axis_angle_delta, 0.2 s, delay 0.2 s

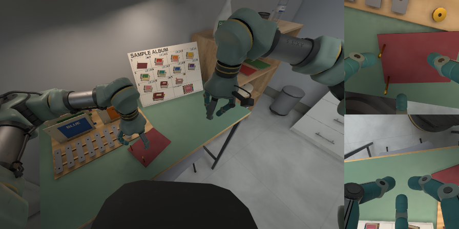R 436 -118 228, 0 0 -100, 0 100 0, 22, tips 0 -19 147, 16 9 147, -16 9 147. L 406 161 82, 0 0 -100, 99 -17 1, 79, tips 0 48 147, 41 -24 147, -41 -24 147. Base. Camera 107 5 560, 68 4 -73, 5 -100 0

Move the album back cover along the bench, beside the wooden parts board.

right rotation: 0.48 0.88 -0.02 0.1; gripper: 2.1; thumb: 0.0 0.0 0.0; index: 0.0 0.0 0.0; middle: 0.0 0.0 0.0
left position: -1.0 0.2 0.1; rotation: 0.15 0.09 -0.99 3.2; gripper: 7.9; index: 0.0 0.0 0.0; middle: -0.1 0.0 0.0
base: 0.0 0.0 0.0
